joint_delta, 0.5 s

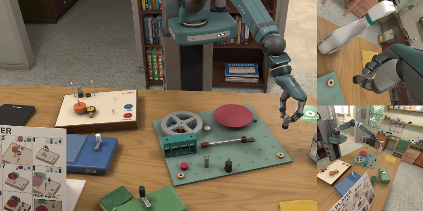R joints -9 54 63 23 -25, 801 111 185, 13 -24 -96, 88 47 0, 11, tips 15 32 125, 24 57 126, 7 60 126. Torso joints 624. Base. Camera 1677 -440 924, -81 12 -57, 19 98 -6

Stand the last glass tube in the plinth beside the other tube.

R502499503498499489t501510498i499496499m500494498 B493500458
